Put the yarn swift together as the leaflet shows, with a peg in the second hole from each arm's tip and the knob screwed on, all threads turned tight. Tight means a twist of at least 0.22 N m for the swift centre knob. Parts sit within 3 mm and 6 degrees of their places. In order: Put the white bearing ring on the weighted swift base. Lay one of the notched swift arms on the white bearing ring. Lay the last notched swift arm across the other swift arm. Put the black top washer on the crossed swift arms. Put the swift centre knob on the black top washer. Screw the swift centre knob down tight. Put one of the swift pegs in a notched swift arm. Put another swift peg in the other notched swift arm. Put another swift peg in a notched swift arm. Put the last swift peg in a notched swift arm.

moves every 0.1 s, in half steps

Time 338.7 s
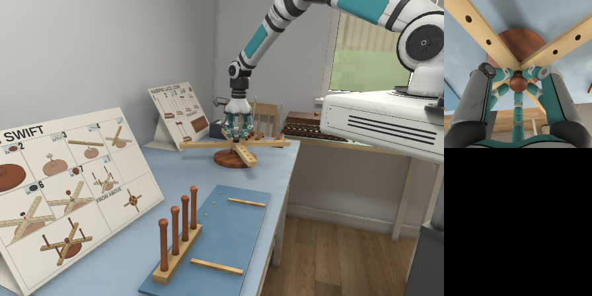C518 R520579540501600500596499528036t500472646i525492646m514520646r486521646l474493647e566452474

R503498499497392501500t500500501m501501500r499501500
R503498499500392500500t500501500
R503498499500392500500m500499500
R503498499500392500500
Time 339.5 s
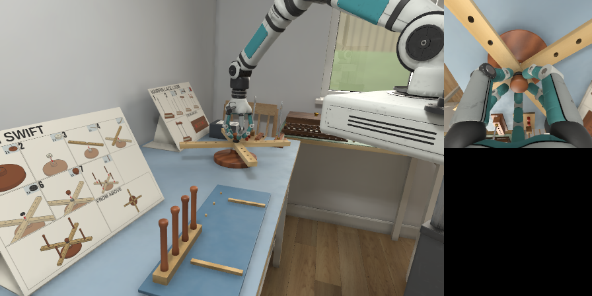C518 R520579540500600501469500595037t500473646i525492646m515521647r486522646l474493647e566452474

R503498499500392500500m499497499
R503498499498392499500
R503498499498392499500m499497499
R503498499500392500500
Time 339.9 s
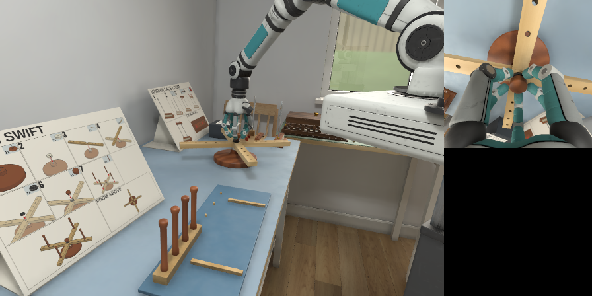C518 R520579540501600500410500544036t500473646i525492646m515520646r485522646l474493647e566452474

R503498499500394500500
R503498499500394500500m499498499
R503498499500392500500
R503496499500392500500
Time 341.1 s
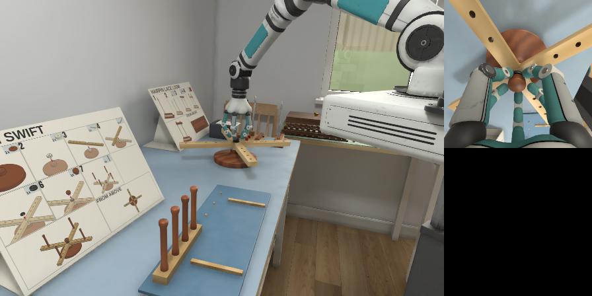C518 R520579540500600500534500406039t500472646i526491646m516522646r484523647l474492647e566452474

R503498499500464500500i501500501r499500500l500499500
hold
hold
R503498499500502500500t500502500i498501500m499499500r501498500l502500500
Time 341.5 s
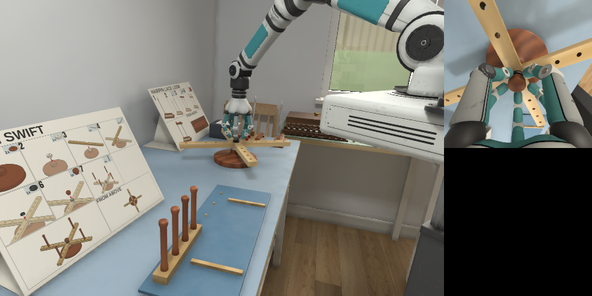C518 R520579540500600500542500409039t500472646i527491647m516522646r484523647l474492647e566452474

R503498499500506500500t500504500i495502500m497496500r503496500l505501500
R503498499500512500500t500504500i495502500r503496500
R503498499500522500500t500499500i495502500m497496500r503496500l505502500
R503498499500552500500t500499500i495501500m497496500r503496500l500500499
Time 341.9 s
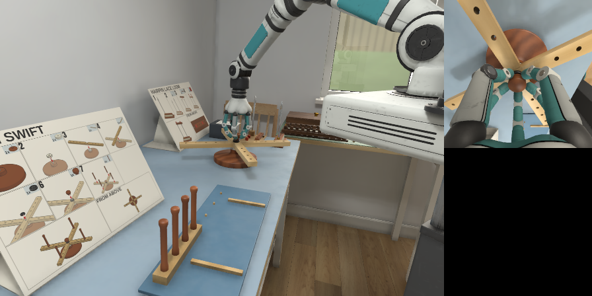C518 R520579540500600500529500404032t500474647i522493647m513518647r487519647l477493648e566452474

R503498499500586500500t500505498i494502497m497496498r503496498l506502497
R503498499500604500500t500510496i489504493m494492494r506491494l513503493
R502498501500606500500t500512495i485506491m492489492r508488491l517505491
R502496501502606501500r508488492l517504492
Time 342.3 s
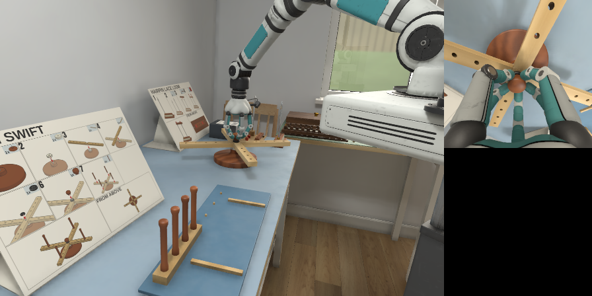C518 R520579540500600499465500407028t500476646i520493646m512516645r488518646l477494646e566453475

R504496500502608501500i487505493
R504496500500608500500t500509496
R504496500500606500500
R504496500500606500500
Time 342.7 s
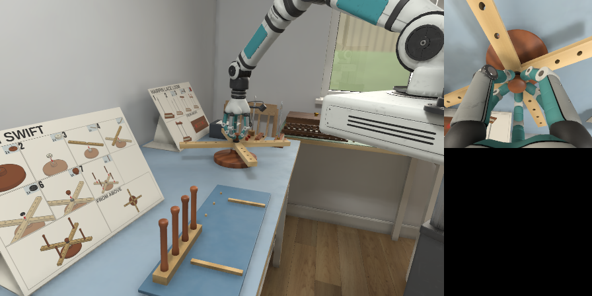C518 R519579540500600500405500469028t500477646i520493646m512517646r488518646l477495646e566452474

R505496498500606500500
R507496499500606500500
R507496499500608500500
R507496499500608500500
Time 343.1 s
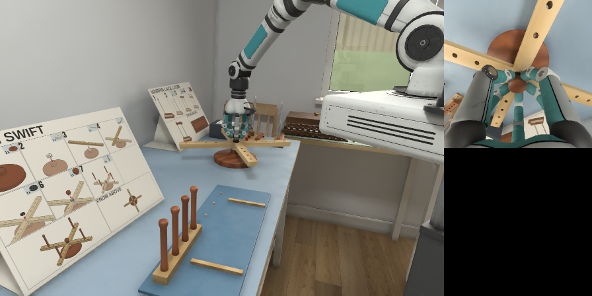C518 R519579540500600500407500537028t500477646i520493646m512517646r489519646l477495646e566452474

R505496498500606500500i487505493r507486492l516501492
R506496496500606500500
R506496496500606500500
R506496496500606500500
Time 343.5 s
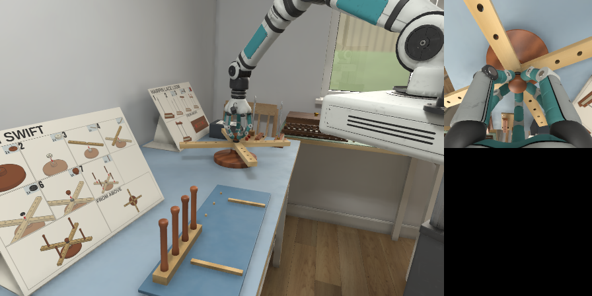C518 R519579540500600500461500592028t500478646i521494646m512517646r489519646l478495646e566453474

R506496496500608500500
R506496496500608500500
R506496496500606500500
R506496496500606500500
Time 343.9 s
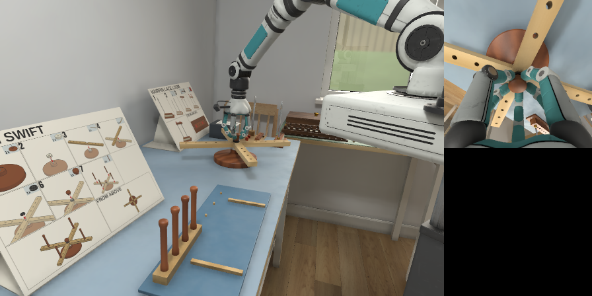C518 R520579540500600501547499588028t500477646i521493646m513517646r489519646l478495646e566453474

R506496496498606499500i487506493m490489493r506486493
R504496496498606499500
R504496496500608500500
R504496496500608500500
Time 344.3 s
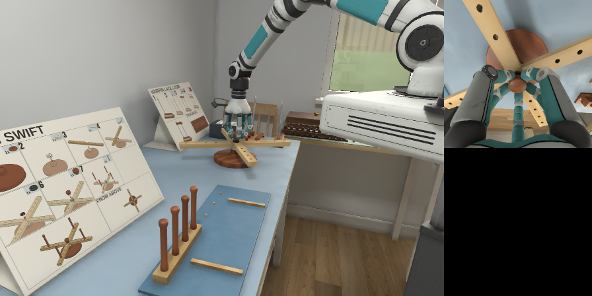C518 R520579540500600500596500528028t500477646i521493646m512517646r489518646l478494646e566453475

R504496496500606500500
R503496495500606500500
R503496495500606500500
R502496496500606500500
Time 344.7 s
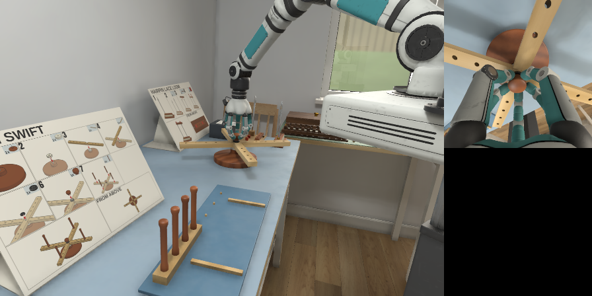C518 R520579540500600500592500461027t500477646i521493646m512517646r489518646l478494646e566453475

R502496496500580500500
R502496496500536500500
R502496496500508500500t500510495m492490493r507488493l515503492
hold
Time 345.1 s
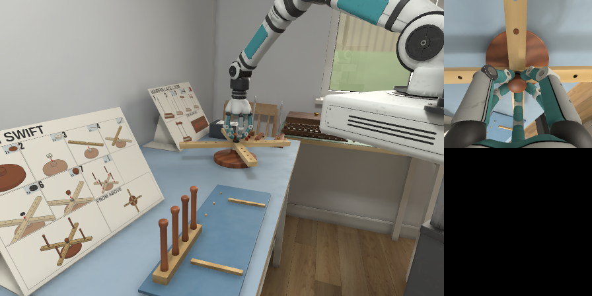C518 R520579540500600500572500431027t500477646i521493646m512517645r488518646l478494646e566453475

Rm493490494r507489494l515504493
Rt500504498i494503497m496495497r503495497l507502497
R502494496498494499500t500499500i500500501m500500501r500499500l500499500
R502496496498466499500i501500500m500501500r499500500
R501496498500426500500m500501500r500501500l499500500
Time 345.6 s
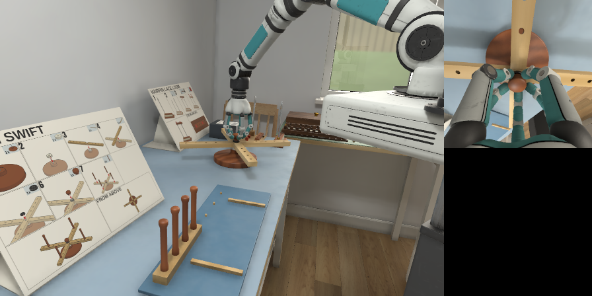C518 R520579540501600500578499438030t500475646i523493647m512518646r487518646l477493647e566453475

R501496498499400502500t500500499i500500499m501500499r500501499
R503498499499392502500t500499499i500499499m501500499r499502499l498500499
R503498499500392500500t500498500i501499499m502501499
R501498498500392500500i500499499r499502500
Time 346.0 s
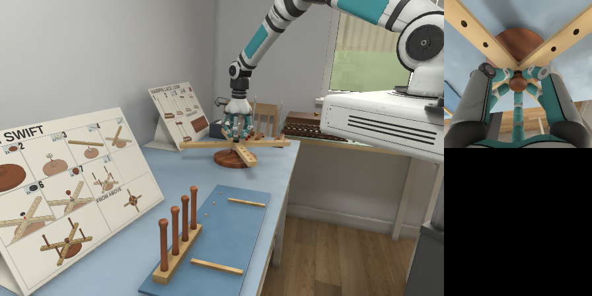C518 R520579540501600500598499520034t500473646i525492647m514520646r487520645l475493646e566453475

R501498498500392500500i500499499l499500500
R503498499500392500500t500501500
R503498499500392500500
R503498499500392500500
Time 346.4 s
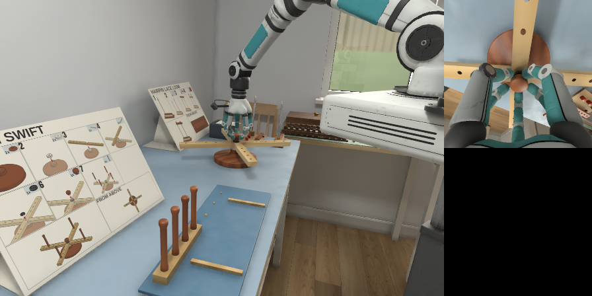C518 R520579540501600500554499584035t500474646i525492646m515521646r486521646l475493646e566452474

R503498499498392499500m499499500
R503498499498392499500
R503498499500394500500m499498499
R503498499499394502500
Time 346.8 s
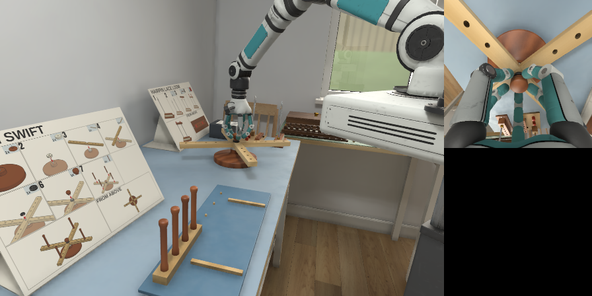C518 R520579540501600500478500597036t500474646i525492646m514521646r486521646l475493646e566452474

R503498499500392500500m499497499
R503498499500392500500
R501498498500392500500
R503498499500392500500m499497499r500499500
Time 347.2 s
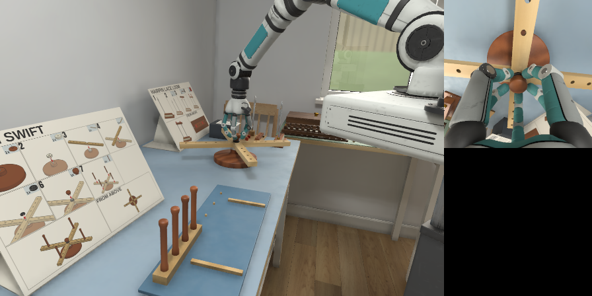C518 R520579540500600500414500551035t500474646i525492646m514520646r486521646l475493646e566452474

R503498499500392500500
R503496499500394500500
R503496499500394500500r501499500
R503498499500392500500i500500501
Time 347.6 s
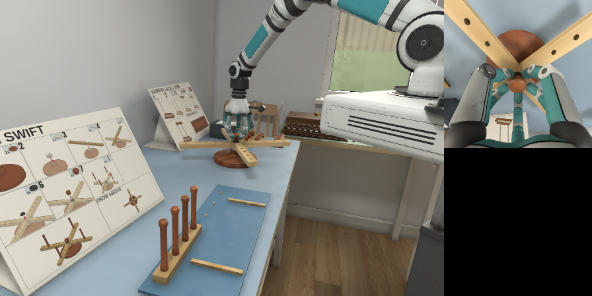C518 R520579540500600500403500475034t500474646i525492646m514519645r485521646l475493646e566452474

R503498499500392500500
R503498499500392500500m500499500
R503498499500392500500m500500501
R503498499500392500500m500501501
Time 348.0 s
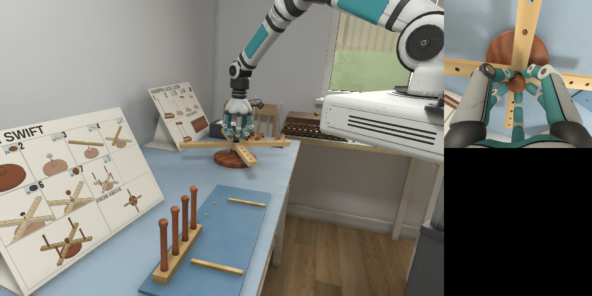C518 R520579540500600500451500413034t500474646i525492647m514519646r486521646l474493646e566452474

R503498499500394500500m500501500
R503498499500394500500
R503498499500392500500
R503498499500406500500
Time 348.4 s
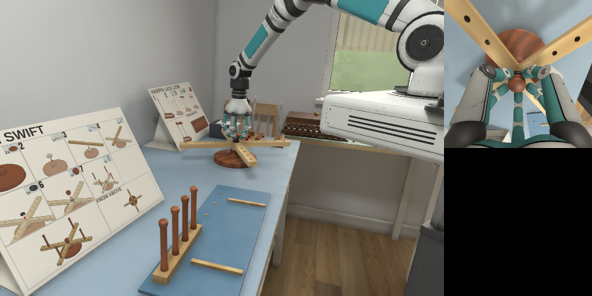C518 R520579540500600500527500404034t500474646i525492647m514519645r486520646l474493646e566452475

R503498499500446500500
R503498499500482500500
hold
hold
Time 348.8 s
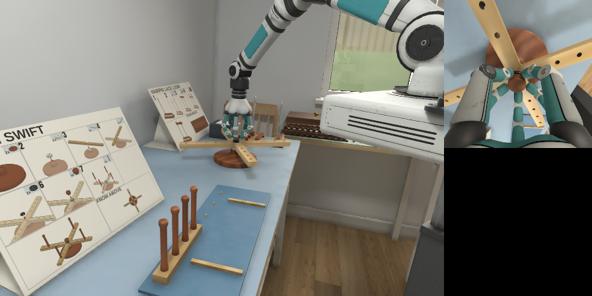C518 R520579540501600500542500409034t500474646i525492647m514519645r486520646l474493646e566453475

R503498499500504500500t500499501i498501500m500500501r500499501l501499501
R503498499500506500500i495502500m499498501r502496501l503500501
R502498501500510500500t500499500r502496500l504500501
R502496501500522500500i495502500m498496501r503496500l505501500
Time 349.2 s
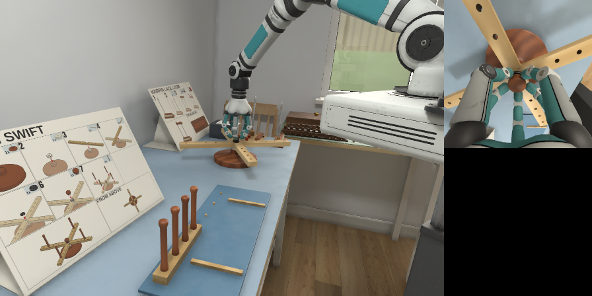C518 R520579540501600500536499407032t500472647i522493647m513518647r487518647l476493647e566453475

R503498499500554500500t500503499i497501498m499498499r502497498l503501498
R503498499502586501500t500508497i490504494m495493495r506491494l510503494
R503498499502602501500t500513494i482506489m490487490r511484489l518505490
R502496501500606500500t500515493i478508487m488484488r513480486l523506487
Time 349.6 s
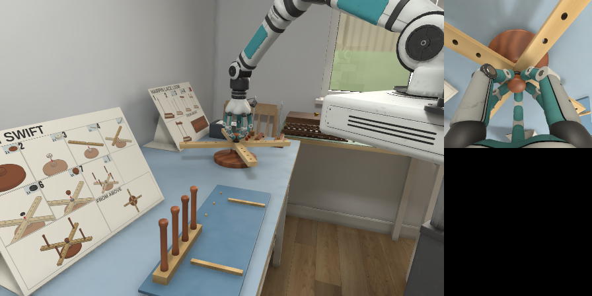C518 R520579540501600500474500403027t500476645i520493646m512516645r489518646l477494646e566453474

R502496501500608500500
R504494500502608501500
R504494500502606501500l522504488
R504494500500606500500
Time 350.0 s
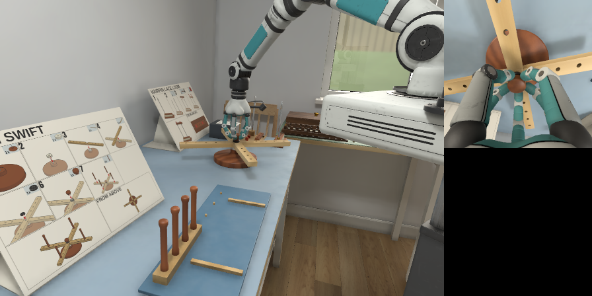C518 R519580540500600500413500451027t500477645i520494646m511516645r489518646l477495646e566453474

R504494500500606500500i480506488
R506494501500606500500
R507494499500608500500
R507494499500608500500
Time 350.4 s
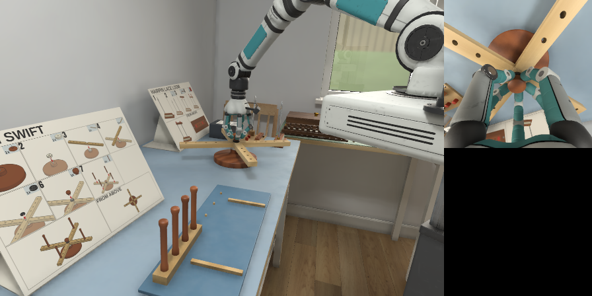C518 R519580540500600500404500528027t500477645i520494646m512516645r489518646l477495646e566453475

R507494499500606500500
R508494497500606500500
R508494497500608500500
R508494497500608500500
